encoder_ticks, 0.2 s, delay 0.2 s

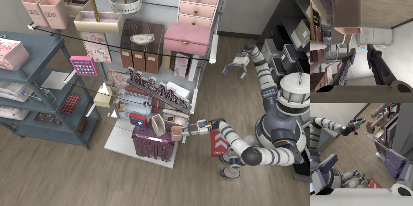R joints 154 84 91 109 139 81 6, 329 -250 1132, 37 74 -56, 67 -63 -40, 120. L joints 134 22 58 105 36 77 -68, 605 133 958, 91 22 -34, -23 97 0, 32. Torso joints 402. Camera 712 656 1972, 10 -57 -81, -98 -17 0
3798,3009,3087,3288,3626,2967,2121,120,3572,2304,2714,3240,2458,2924,1276,32,402

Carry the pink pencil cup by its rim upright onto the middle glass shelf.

3799,3009,3087,3289,3626,2967,2121,120,3509,2277,2683,3165,2408,2887,1304,32,402
